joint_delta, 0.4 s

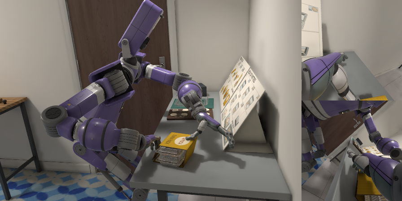R joints 143 131 -128 125 123 -66 -104, 248 -320 -3, 29 24 -93, 12 95 28, 0, tips 64 96 80, 23 80 105, 5 84 112, -13 79 106. L joints 106 -14 -89 71 41 -44 103, 478 -366 74, -19 -68 -70, -97 24 4, 96, tips 17 37 106, 21 -129 107, 4 -130 108, -13 -131 105. Torso joints 332. Base. Camera 438 -1249 545, -18 94 -30, 98 16 -9

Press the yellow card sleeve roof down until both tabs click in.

R508483491488502508503500t500500499i500500500m500500499r500499500 L487508493525450493525500t484495502i500500500m500500500r500500500
